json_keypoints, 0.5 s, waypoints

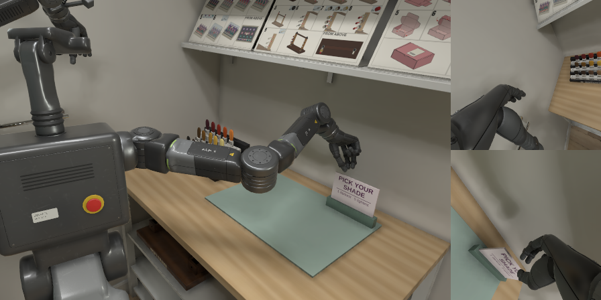R -159 -849 189, -47 -10 -87, 20 -98 1, 19, tips 15 30 124, 24 64 125, 6 64 126, -10 40 66, -21 39 60. L 369 -129 509, 7 -4 -100, -86 50 -8, 96, tips 15 12 123, 21 -106 124, 4 -106 125, -13 -107 122, -28 -104 102. Base. Camera -790 -4 650, 79 -46 -39, -49 -87 3
{"right": {"points": [-102.5, -836.2, 294.0, -163.1, -829.7, 188.9, -155.5, -867.5, 189.2], "thumb": [15.0, 30.1, 124.3], "index": [23.7, 63.7, 125.2], "middle": [6.3, 63.6, 125.6], "ring": [-10.0, 40.2, 66.3], "little": [-21.5, 39.1, 59.9]}, "left": {"points": [360.4, -124.8, 628.9, 318.9, -100.3, 504.6, 418.9, -158.2, 513.9], "thumb": [15.1, 12.0, 123.1], "index": [21.1, -105.7, 124.2], "middle": [4.0, -106.2, 125.3], "ring": [-12.5, -106.9, 121.5], "little": [-28.1, -104.4, 102.2]}, "base": [0.0, 0.0, 0.000]}

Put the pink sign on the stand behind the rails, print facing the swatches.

{"right": {"points": [-135.9, -858.8, 278.0, -194.1, -849.5, 171.6, -188.4, -887.8, 172.3], "thumb": [15.1, 29.8, 124.4], "index": [23.6, 63.5, 125.6], "middle": [7.0, 64.0, 125.1], "ring": [-10.2, 40.2, 66.6], "little": [-21.5, 39.2, 59.5]}, "base": [0.1, 0.0, 0.000]}
